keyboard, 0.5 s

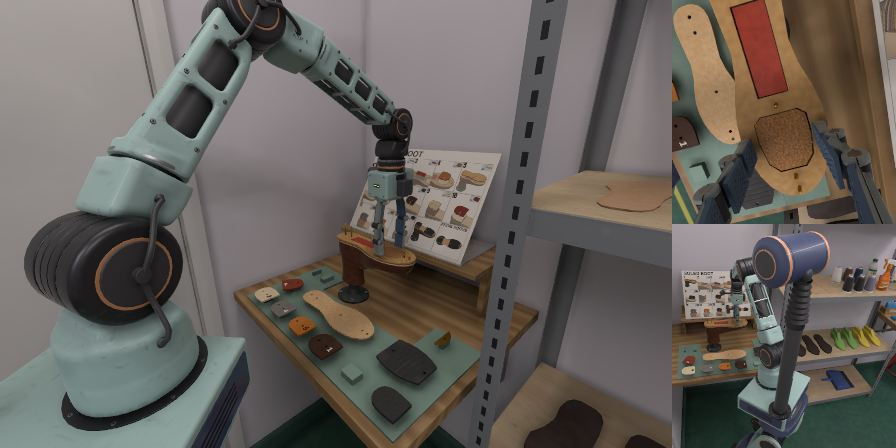R 124 289 694, 1 100 1, 78 -1 63, 63. Base. Camera 1284, -1 32 95, 100 4 0

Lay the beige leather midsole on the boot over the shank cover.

> a37 r24 w6 e24 z13
